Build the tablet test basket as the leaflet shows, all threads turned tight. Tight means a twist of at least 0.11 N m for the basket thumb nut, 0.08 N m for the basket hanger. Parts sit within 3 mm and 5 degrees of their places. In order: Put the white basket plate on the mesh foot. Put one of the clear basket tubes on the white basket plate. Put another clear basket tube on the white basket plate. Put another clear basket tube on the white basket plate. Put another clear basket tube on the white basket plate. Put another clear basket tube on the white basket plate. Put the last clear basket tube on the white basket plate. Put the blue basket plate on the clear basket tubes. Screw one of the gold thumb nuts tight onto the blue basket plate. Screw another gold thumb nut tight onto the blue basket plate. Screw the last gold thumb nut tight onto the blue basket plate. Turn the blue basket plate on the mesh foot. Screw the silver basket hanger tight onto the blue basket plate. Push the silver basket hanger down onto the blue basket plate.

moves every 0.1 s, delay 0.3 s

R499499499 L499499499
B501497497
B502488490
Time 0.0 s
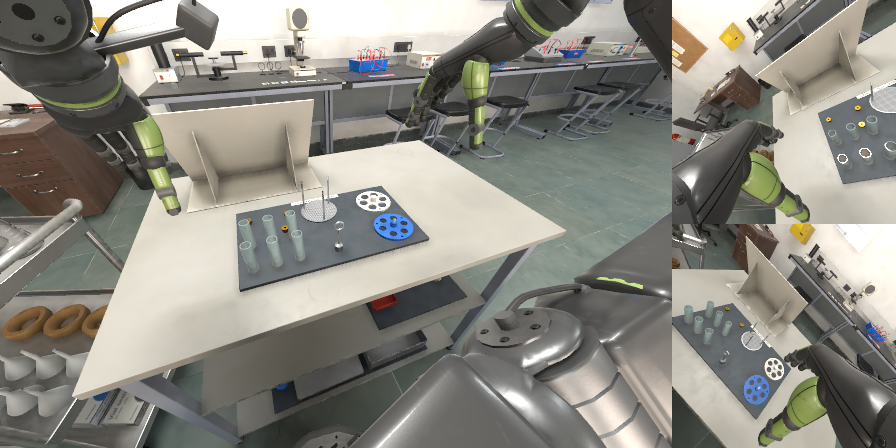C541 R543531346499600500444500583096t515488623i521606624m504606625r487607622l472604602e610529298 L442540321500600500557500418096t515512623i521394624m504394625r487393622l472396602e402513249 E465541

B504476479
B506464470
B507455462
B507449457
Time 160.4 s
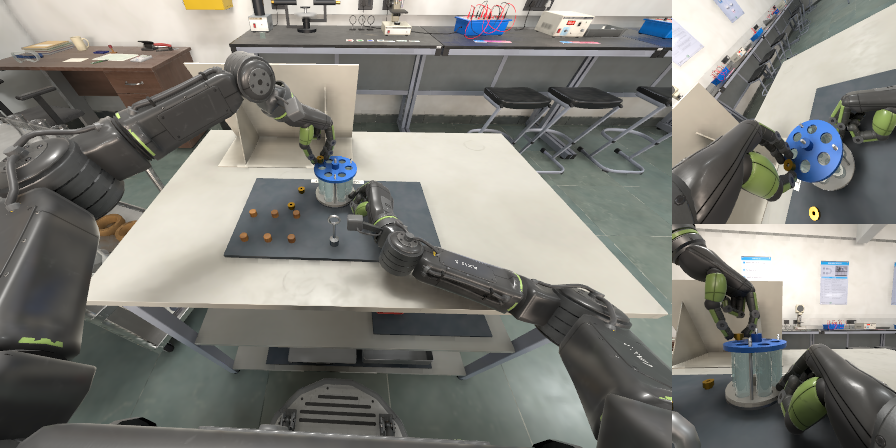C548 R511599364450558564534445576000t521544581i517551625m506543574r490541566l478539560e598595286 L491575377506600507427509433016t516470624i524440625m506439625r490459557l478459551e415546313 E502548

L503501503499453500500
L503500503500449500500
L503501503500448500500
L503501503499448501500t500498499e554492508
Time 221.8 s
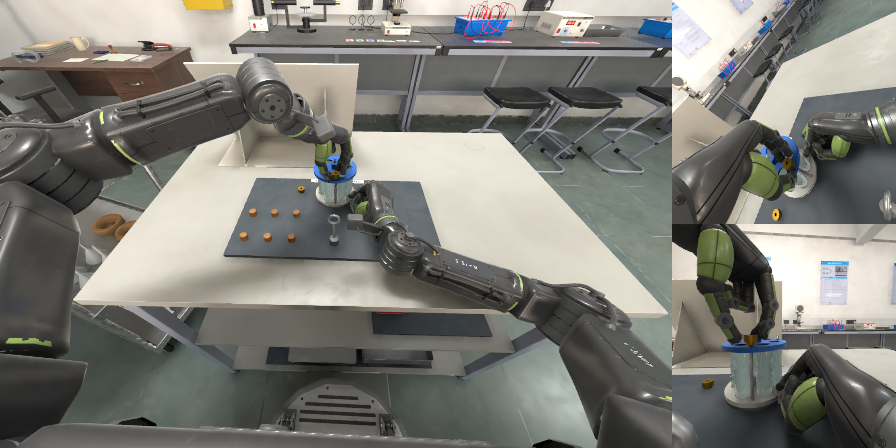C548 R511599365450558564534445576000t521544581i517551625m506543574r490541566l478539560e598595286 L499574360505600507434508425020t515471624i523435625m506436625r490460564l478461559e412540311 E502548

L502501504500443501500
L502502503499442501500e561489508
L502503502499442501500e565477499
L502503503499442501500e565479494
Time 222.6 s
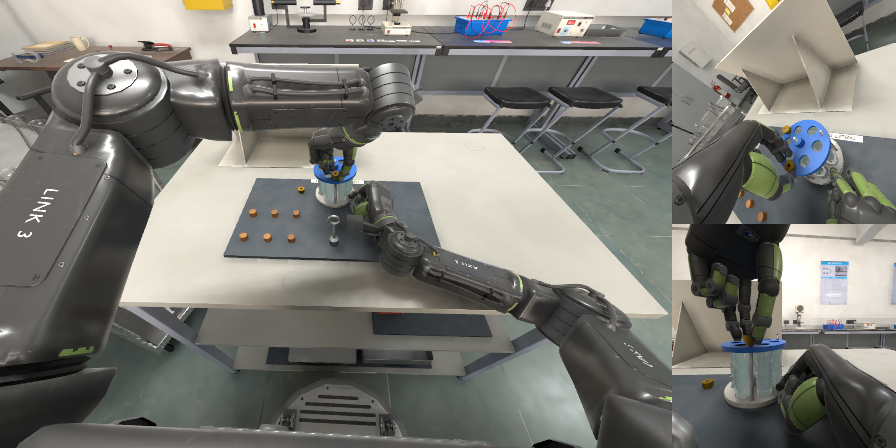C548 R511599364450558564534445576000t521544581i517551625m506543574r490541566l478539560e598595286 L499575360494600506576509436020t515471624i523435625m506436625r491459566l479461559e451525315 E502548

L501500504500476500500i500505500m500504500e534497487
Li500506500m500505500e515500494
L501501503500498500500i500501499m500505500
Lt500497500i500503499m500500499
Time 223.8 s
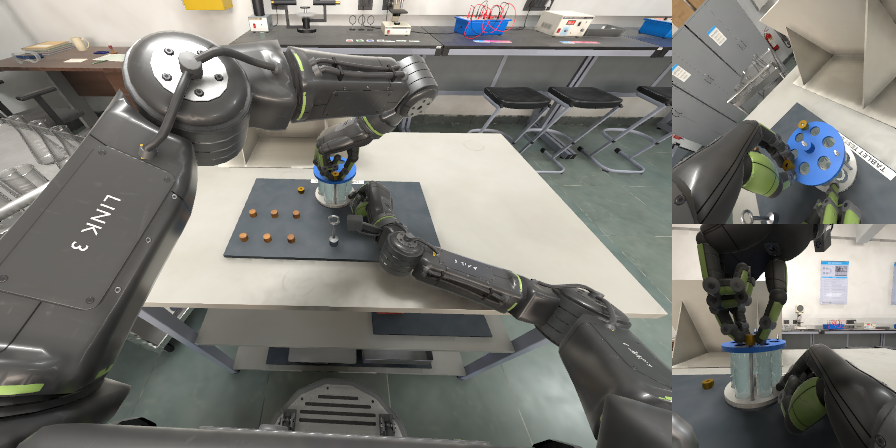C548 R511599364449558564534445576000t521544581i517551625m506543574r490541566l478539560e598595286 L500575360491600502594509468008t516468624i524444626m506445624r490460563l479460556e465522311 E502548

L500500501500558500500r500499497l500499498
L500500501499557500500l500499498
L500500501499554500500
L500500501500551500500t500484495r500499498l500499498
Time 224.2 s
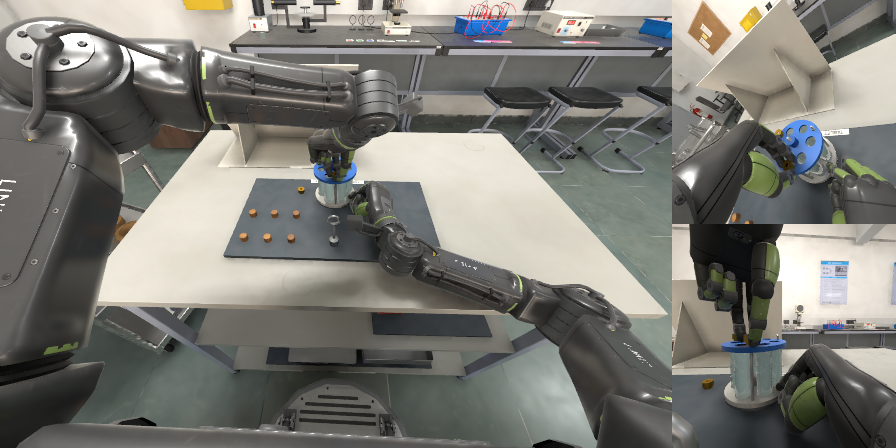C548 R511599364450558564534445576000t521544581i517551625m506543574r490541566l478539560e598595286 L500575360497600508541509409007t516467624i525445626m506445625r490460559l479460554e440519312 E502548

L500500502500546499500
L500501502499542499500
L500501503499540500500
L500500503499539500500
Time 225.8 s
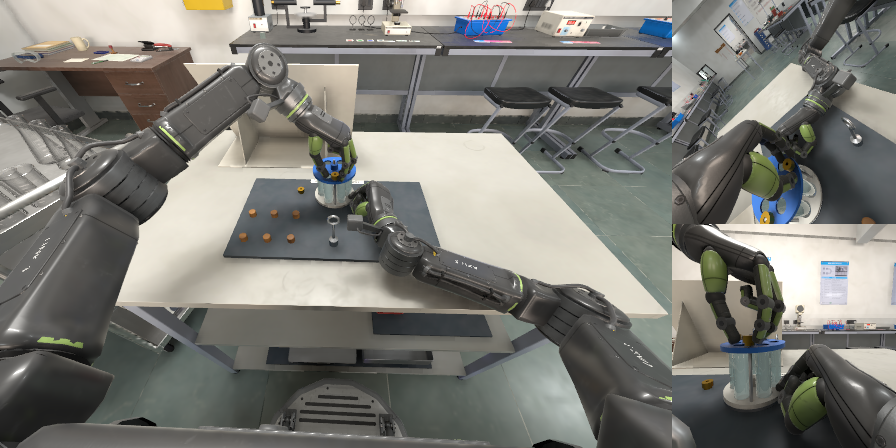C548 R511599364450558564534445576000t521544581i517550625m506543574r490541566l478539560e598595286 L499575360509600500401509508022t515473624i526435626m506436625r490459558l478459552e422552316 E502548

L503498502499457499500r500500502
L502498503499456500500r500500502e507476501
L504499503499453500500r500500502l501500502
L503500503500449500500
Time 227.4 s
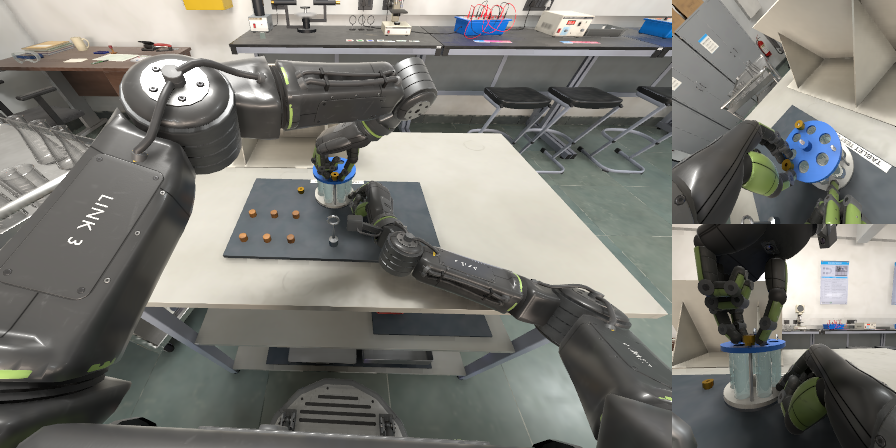C548 R511599364449558564534445576000t521544581i517551625m506543574r490541566l478539560e598595286 L500575360491600502596509474014t515468625i524438625m506438625r490460566l479461560e466525312 E502548

Ri499503500 L501501503500500500500t501492498i499502499m500501499
Ri499503500 Lt502485496i499504498m500503498r500500497l501499498
Lt502485496i499507498m499504497
L500501503500505500500m499506497r500500497l501500497
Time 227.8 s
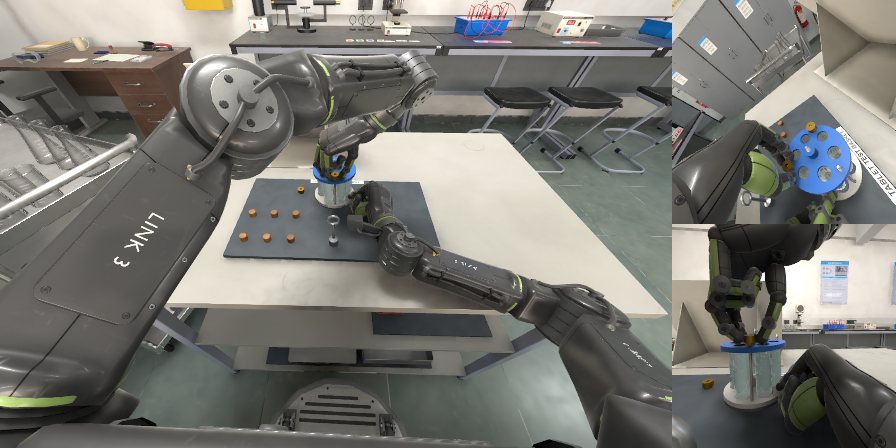C548 R511599364449558564534445576000t521544581i517551625m506543574r490541566l478539560e598595286 L500575360491600500600509502012t514470625i524442626m506442626r490460566l479461560e477525308 E502548

L500501502499519500500t501488497r500500497l500500497e476489505
Ri499502500 L500501501499532500500r500500497e460489510
L500501501499540499500t500486496r500500497l500500498e450495512
L500500502500548499500t500485494i498507497m500506497r500500497l500499498e445497510
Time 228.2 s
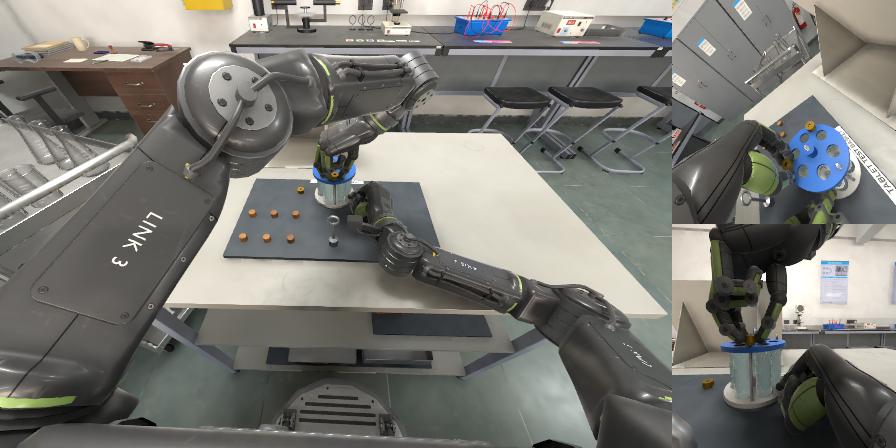C548 R511599364449558564534445577000t521544581i517551625m506543574r490541566l478539560e598595286 L500575360491600501600509498009t515466624i524442625m506441625r490460563l479461557e476524308 E502548

L501500502500554499500t500483494i498508497l500499498
L501500502500557500500r500499498l500499498
L500500502500558500500t499484495r500499498l500499498
L500500502500558500500m500507497
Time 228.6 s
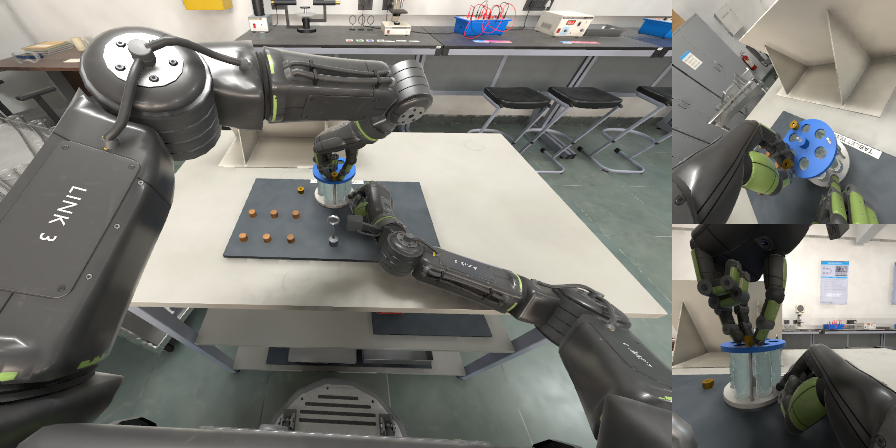C548 R511599364449558564534445576000t521544581i517551625m506543574r490541566l478539560e598595286 L500575360493600505583509445008t516466624i524442625m506442625r491460560l479460554e457521313 E502548

L500500502500556499500
L500500502499553499500r499499499l500499499
L500500503499550500500e459518491
L500500503500545500500
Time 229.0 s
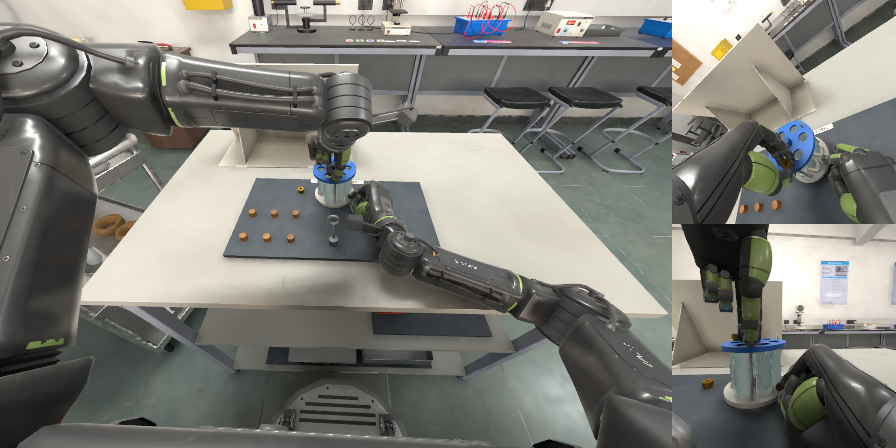C548 R511599364449558564534445576000t521544581i517551625m506543574r490541566l478539560e598595286 L500575360498600509513509401008t516465624i524442625m506442625r491459557l478459552e431521312 E502548

L500500503500541499500t499485495i498509497m500508496r500498499
L500500504499539499500
L501500504499538499500e498529506
L501500504499539499500e508539511
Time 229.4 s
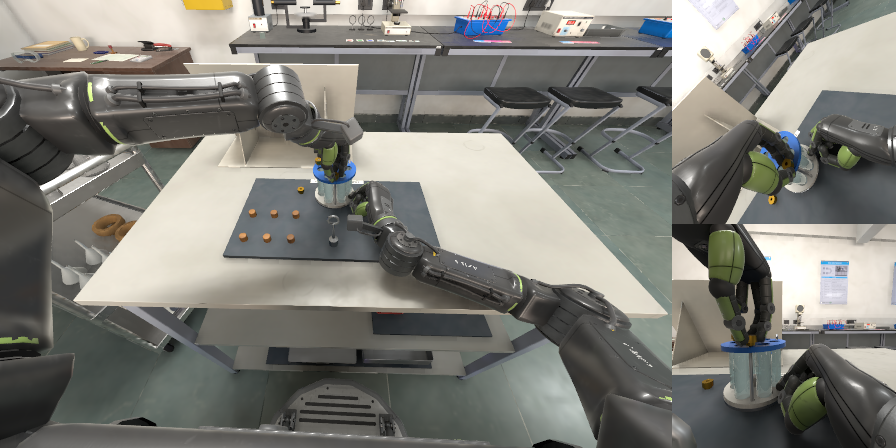C548 R511599364449558564534445576000t521544581i517551625m506543574r490541566l478539560e598595286 L500575359504600508443509418008t515465624i524442625m506442625r490459556l478458551e413529309 E502548

L501500504499540500500t499488496i499507497m500506497e521546515
Ri499501500e499503500 L501501504500546500500t499495499i500503499m500502499e535541517
L501501504500550500500t500501500i500499500m500499500
Ri499502500 L502501503499537499500t500503500i499497500m500497500
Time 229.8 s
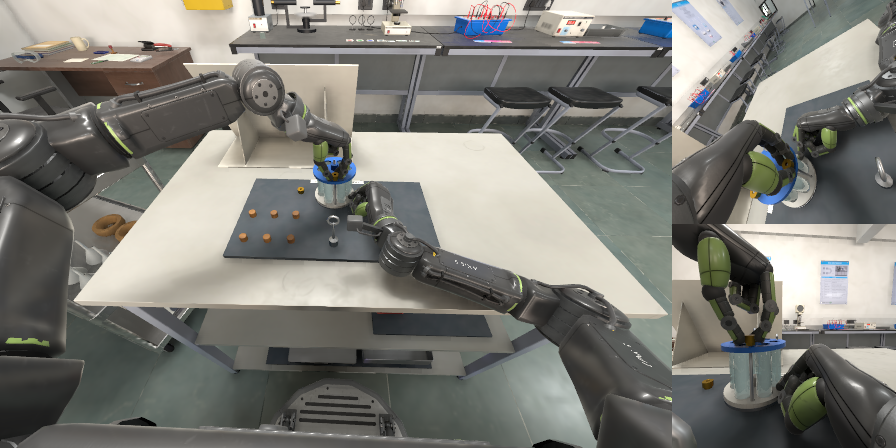C548 R511599364449558564534445576000t521544581i517551625m506543574r490541566l478539560e598595286 L500575360508600504408509462008t515465624i523442626m506442625r490457556l478458551e412542311 E502548

Ri499503500 Lt500505500i500495500m500496500
L501501503500485501500t500505500i500495500m500495500r500501502l500500502
L501501503500461502500t500503500m500496500r500502506l501502505
L501502502500452501500m500499500r500502504l501503505
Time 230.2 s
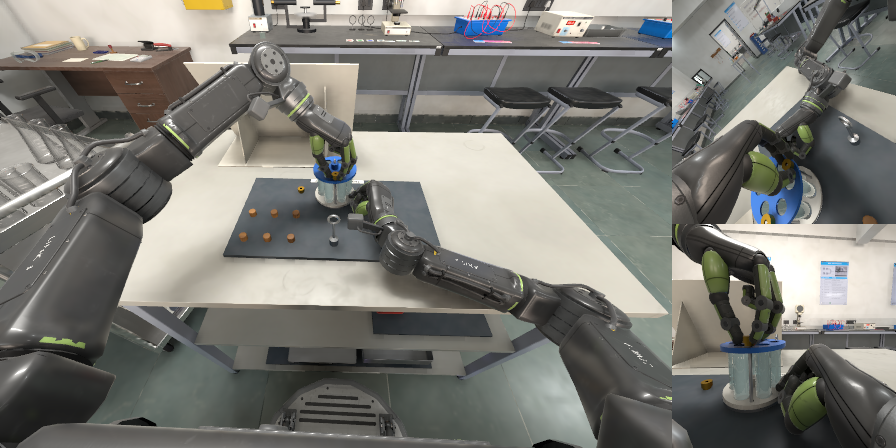C548 R512599365450558564534445576000t521544581i517550625m506543574r490541566l478539560e598595286 L500575360509600498403510524012t515467625i524440626m506439625r490457556l478458551e428552317 E502548

Ri499503500 L502500501500453500500r500503504l501502505
Ri499504500 L503500502500455499500r500502503l500500503e478483490
L503499502500456499500r500501503l500500502e488474493
L503497501500457500500r500500502l500500502
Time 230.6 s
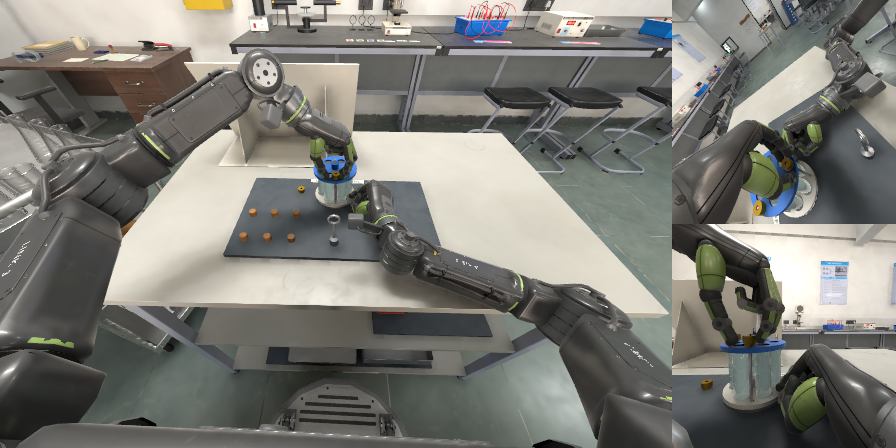C548 R512599365450558564534445576000t521544581i517550625m506543574r490541566l478539560e598595287 L499575360508600502402508482021t515471625i524435626m506435625r490459560l479460555e417552314 E502548

L502498501499456500500r500500502
L504499502499452500500
L503501503499448500500r500499501e537479511
L503500504500445501500r500499501
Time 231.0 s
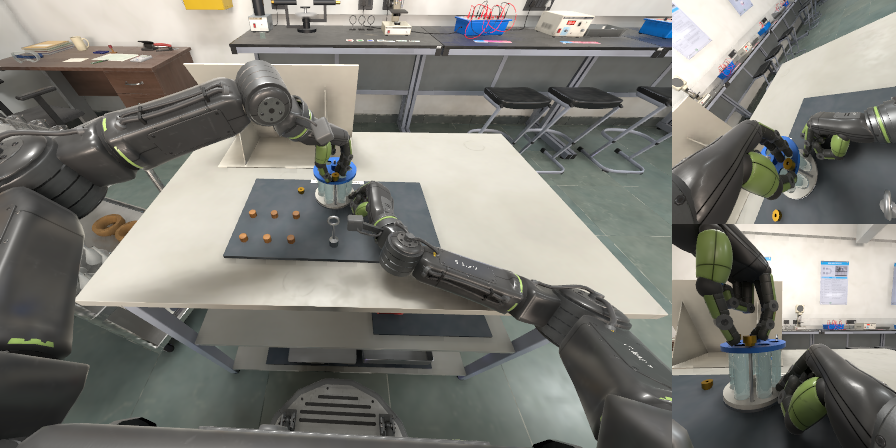C548 R511599364450558564534445576000t521544581i517550625m506543574r490541566l478539560e598595286 L499575359506600507433509426020t515471625i524435626m506435625r490461564l478460558e412543311 E502548

Ri499504500 L503500504500443501500
L503502503499442501500e562480506
L503503502499441501500e565465496
L502503503499442501500e566469491
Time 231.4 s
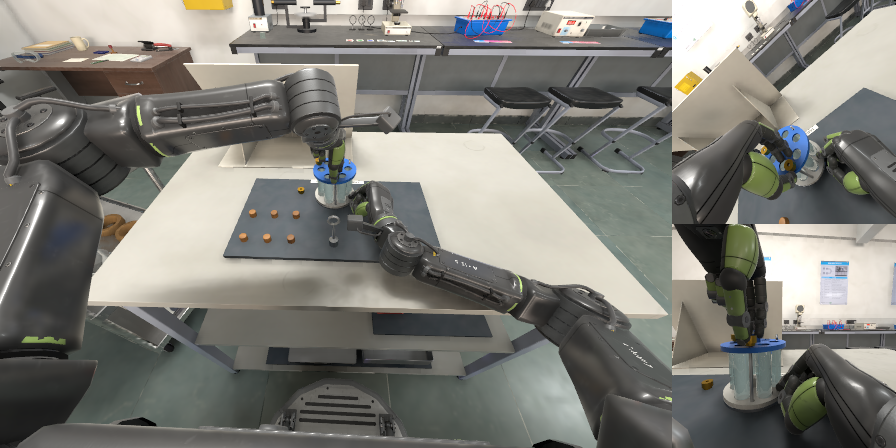C548 R511599364450558564534445576000t521544581i517550625m506543574r490541566l478539560e598595286 L500574359500600509501509400020t515471625i524435626m506435625r490460565l478460559e425535315 E502548

L502503504500444501500t500494500i500506500m501505500
L501503503499453501500e550504494
L501504502499462501500t500499500i500506500m500505500e545497489
L500501504500466501500i500506500m500505500e545494485
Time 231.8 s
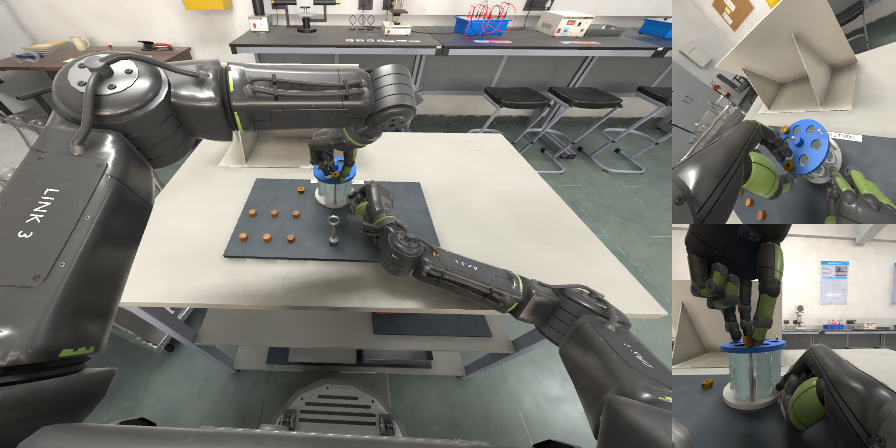C548 R511599365450558564534445576000t521544581i517550625m506543574r490541566l478539560e598595286 L500575360494600506576508436020t515471625i524435626m506435625r490460566l479460559e452525315 E502548

L501501504500476500500i500501500m500505500e534497487
L502501504500490500500m500506500
L502501503t501497499i500502499m500501499
Lt501491498i499507498m499503498r500500499
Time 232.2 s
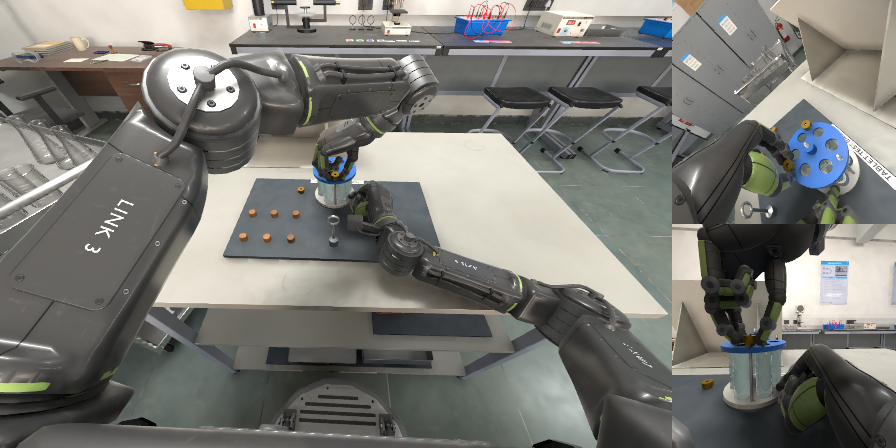C548 R511599365449558564534445576000t521544581i517550625m506543574r490541566l478539560e598595286 L499575360491600501599509492013t514470625i524442626m506441626r490460566l479460559e472524310 E502548

Lt501489497m499504497r500500497l500500497
L501501503499512500500m500505497l501500497e485493503
L502501502499529500500t502488497i499507498m500506497r500500497e466488508
L502501502500539500500t502487496i498508497m500506497r500500497l501499498e453492511
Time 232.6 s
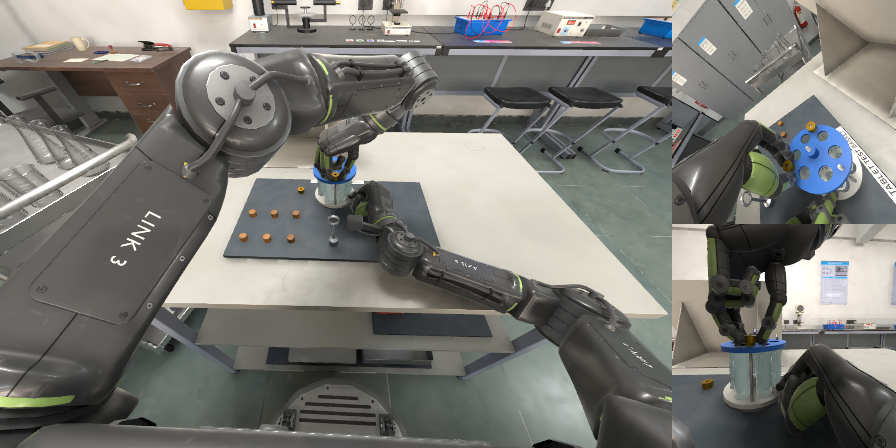C548 R511599364450558564534445576000t521544581i517551625m506543574r490541566l478539560e598595286 L500575360491600500600509501011t514469624i524443626m506443626r490460565l479460559e476525308 E502548

L502500502500547499500t501485495i498509497m499507497l500500498e446497511
L502500502500553499500t500484495m499508497r500500497l500500498
L502500502500557499500i498510496r500500497l500500498
L502500501500557500500m500508496l500499498
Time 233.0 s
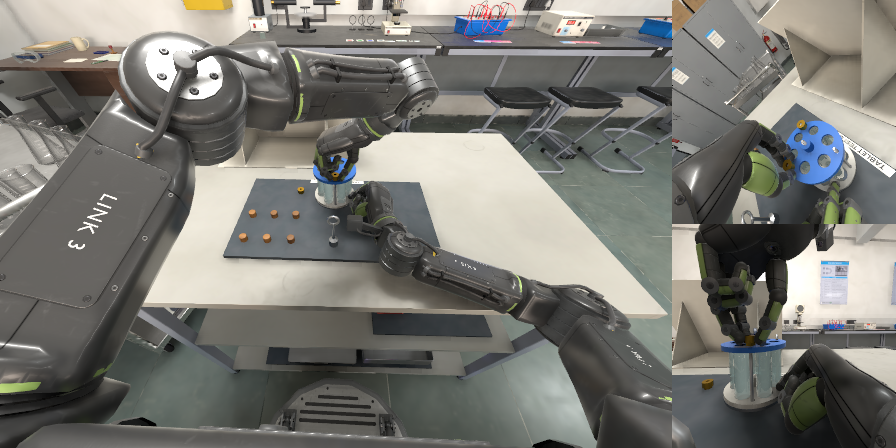C548 R511599364449558564534445576000t521544581i517551625m506543574r490541566l478539560e598595286 L500576360491600503594509466008t515467624i524444626m506444625r490460562l479460556e465522311 E502548

L501500501499558500500t500484495r500499498l500499498
L501500501499557500500
L500500502500554500500
L500500502500550500500r499499499l500499499
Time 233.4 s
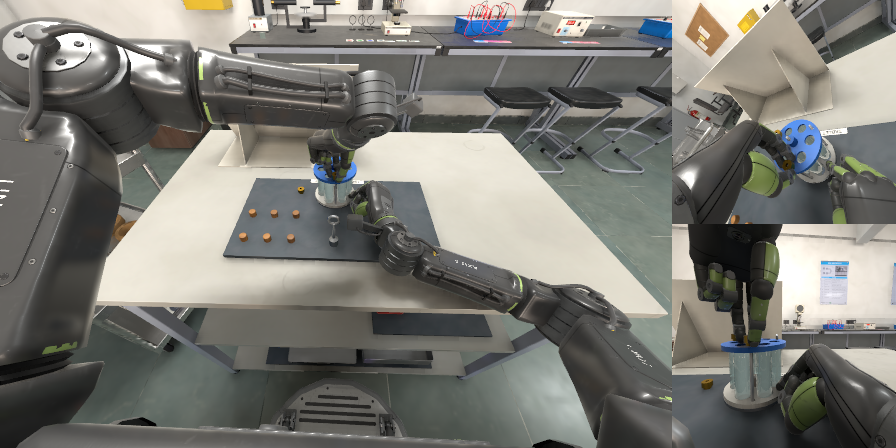C548 R511599365450558564534445576000t521544581i517551625m506543574r490541566l478539560e598595286 L500575360497600509540509409007t515467624i525444625m506445625r490460558l479460553e440520313 E502548

L500500502499546499500e466518492
Ri499503500 L500500503499542499500
L500500503499539499500r500498499
L501500503499539500500
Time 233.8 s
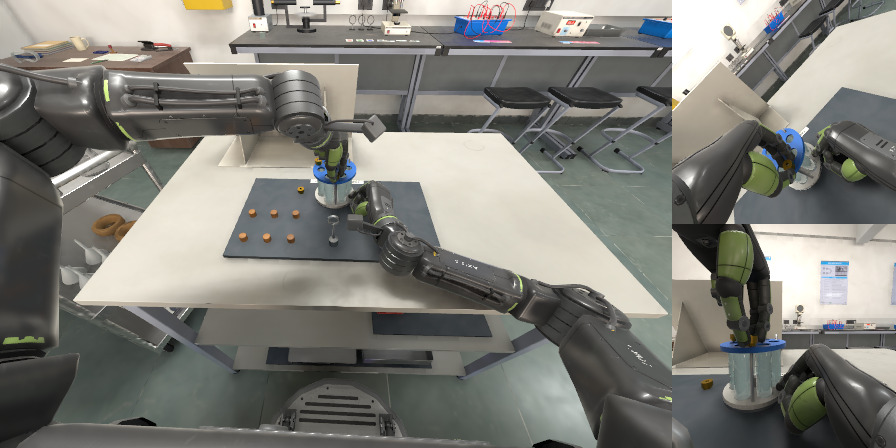C548 R511599364450558564534445576000t521544581i517551625m506543574r490541566l478539560e598595286 L500575360503600509462509408007t515466624i525444626m506444625r490459557l478459552e417527310 E502548

Ri499503500 L501500504499539500500e506536510
L501500504499539500500t499486495e516546514
L501501504498543500500t499493498i498505498m500504498e530545517
L500501503498550500500t500501500i500499500m500499500e544525517
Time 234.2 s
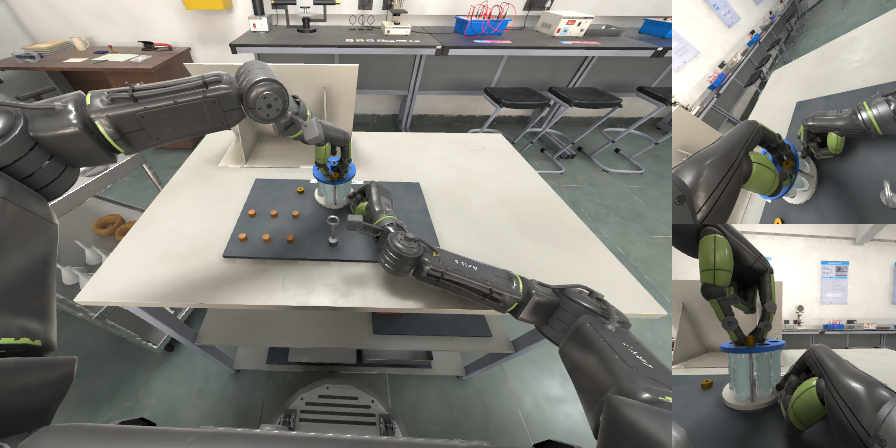C548 R511599364449558564534445576000t521544581i517550625m506543574r490541566l478539560e598595286 L500575359507600506416509446007t515466624i525444626m506444625r490457556l478458551e411536309 E502548

L501501502499542499500t500502500i500498500m500498500
L502501502500522499500t500505500i500497500m500497500
Ri499503500 L501501502500495501500t500506500i500493500m500492500r500502502l500501502
Ri499503500 L501501501500468501500t500504500i499494499m500492499r500501504
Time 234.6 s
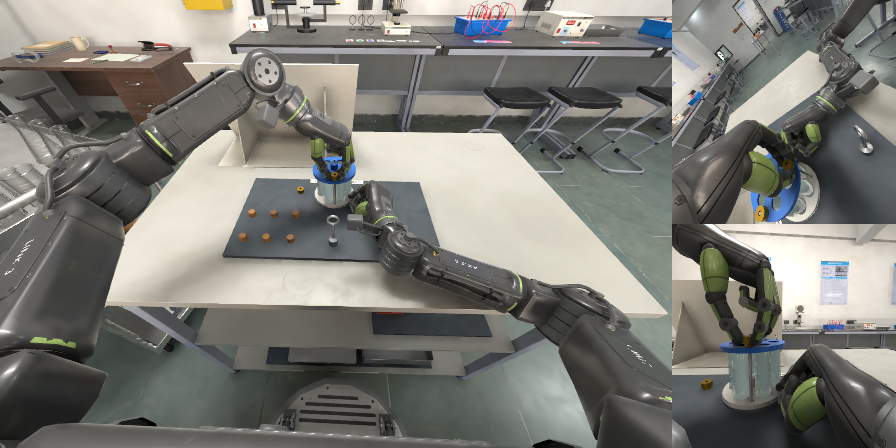C548 R511599365449558564534445576000t521544581i517550625m506543574r490541566l478539560e598595286 L499575360508600499401508507009t515467624i525442626m506443626r490457556l478458551e423552316 E502548

L501501501500454501500t500501500m500495499r500503504l501502505
L502501501500452500500t500498500i499499500m500499500r500501506l500501504
L503500501500454499500r500500504l500500503
L503499501500456499500t500499500m500501500r500500504l500500502e487477493
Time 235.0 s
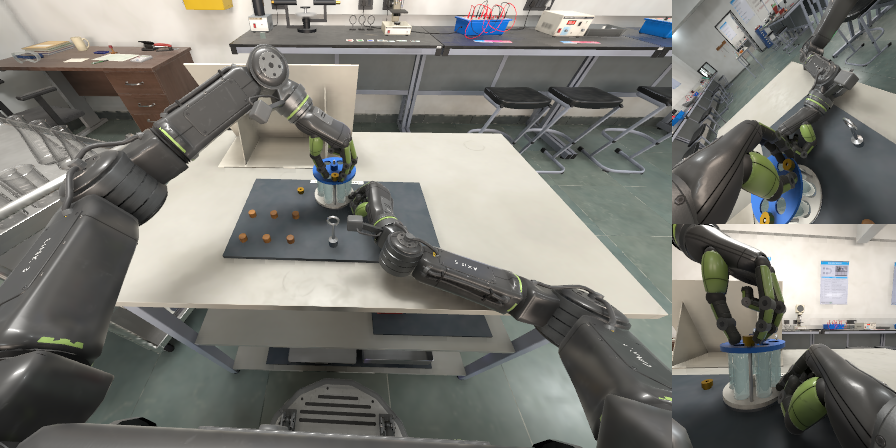C548 R511599364449558564534445576000t521544581i517551625m506543574r490541566l478539560e598595286 L499575360508600500400508505021t515473624i525436626m506436625r490458558l478459553e422553315 E502548

L503498501499457500500m500501500
L502498502499457500500r500500502l500500501e508474501
L503499503499453500500l500500501
L503500503500449500500r500500501
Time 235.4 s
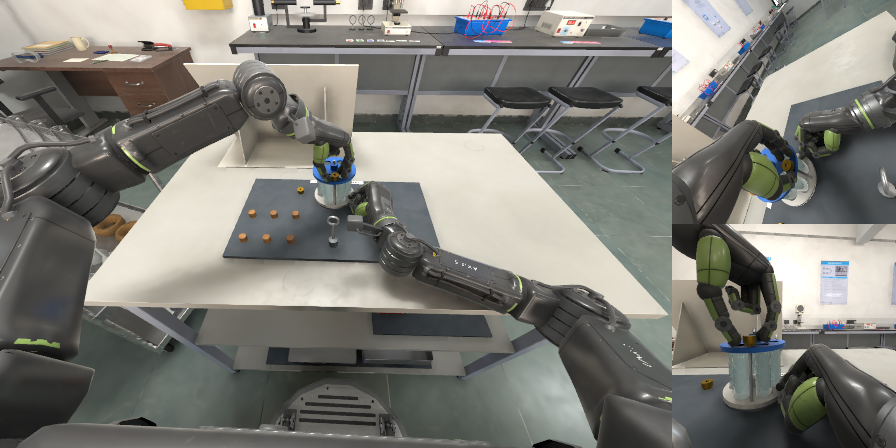C548 R511599364449558564534445576000t521544581i517551625m506543574r490541566l478539560e598595286 L500575359507600506419509442021t515471624i524435626m506435625r490459564l478460557e411547311 E502548

L504501503500446500500
L503501504499443500500
L503501503499442501500l501501501e561482508
L503502503499442502500e565468499
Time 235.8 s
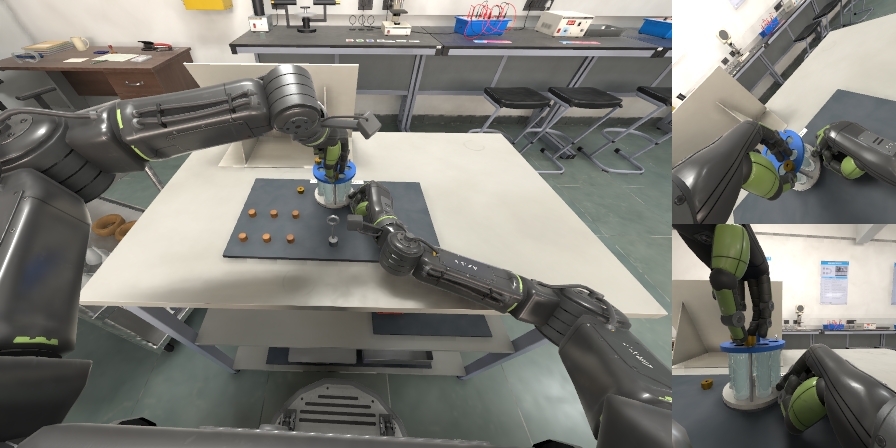C548 R511599364450558564534445576000t521544581i517550625m506543574r490541566l478539560e598595286 L500574359502600509475509404020t515471624i524435626m506435625r490460565l478460558e419538313 E502548

L503503503499441502500e567465491
L502503504500441501500t500497500i500504500m500503500
L502503503500450501500t500496500i500506500m500505500e552502493
L501505502499460501500t500496500i500506500m500505500e545498489
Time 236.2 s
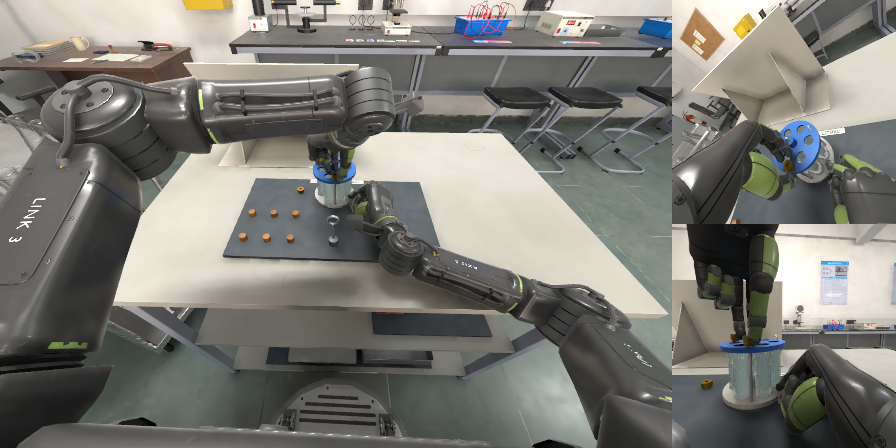C548 R511599365450558564534445576000t521544581i517550625m506543574r490541566l478539560e598595286 L500574360495600507555509417020t515471624i524435626m506435625r490460566l479461559e443529316 E502548

L500502503499465501500t500496500i500506500m500505500e545493484
L501501504500473500500t500501500m500505500e538496485
L502500504500486500500i500501499m500505500e521499491
L502501503500496500500t501498500i499503499m500501500e505500498
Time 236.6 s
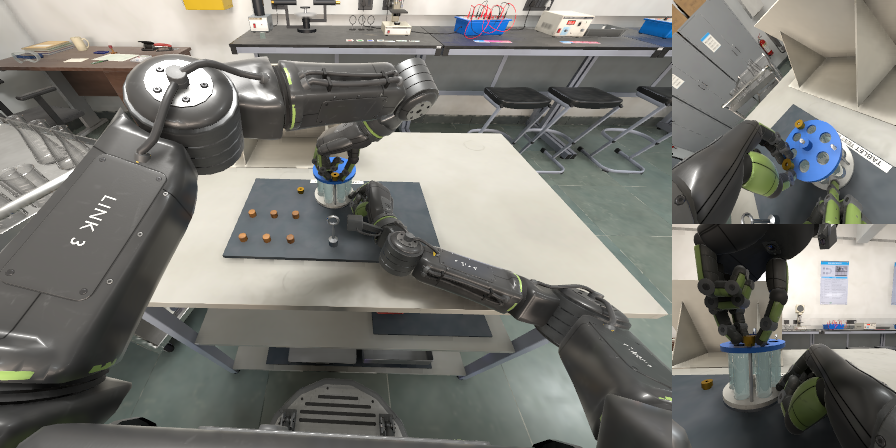C548 R511599364449558564534445576000t521544581i517550625m506543574r490541566l478539560e598595286 L500575360491600502597509476013t515468624i524440626m506440625r490460566l479461559e467525312 E502548

Lt501491498i499505498m500503498r500500499l500500499
Lt501484496i498509498m500505497r500500497l500500497
Lt502481494i498510497m500508496l501500497
L501501503499508500500r500500497
